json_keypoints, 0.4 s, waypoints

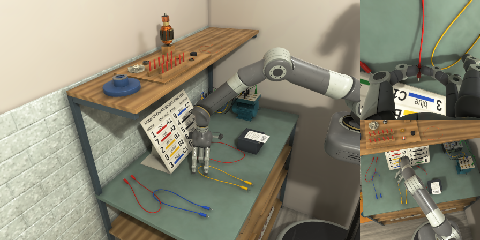R 695 186 25, 3 1 -100, -37 93 0, 2, tips 0 -15 157, 30 107 170, 0 10 160, -30 103 173. Base. Camera 160 1200 910, 47 -73 -49, -86 -51 -6
{"arm": {"points": [691.6, 184.0, 145.3, 699.2, 175.1, 25.3, 690.9, 195.9, 25.3], "thumb": [0.0, -15.3, 157.1], "index": [30.3, 106.6, 169.7], "middle": [0.0, 10.5, 159.7], "ring": [-30.3, 103.0, 172.7]}, "base": [0.0, 0.0, 0.000]}

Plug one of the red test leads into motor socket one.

{"arm": {"points": [656.7, 123.1, 183.1, 684.9, 99.1, 68.5, 689.3, 118.5, 67.2], "thumb": [0.0, 0.5, 147.6], "index": [30.3, 94.9, 176.5], "middle": [0.0, -15.6, 141.6], "ring": [-30.3, 95.6, 175.7]}}
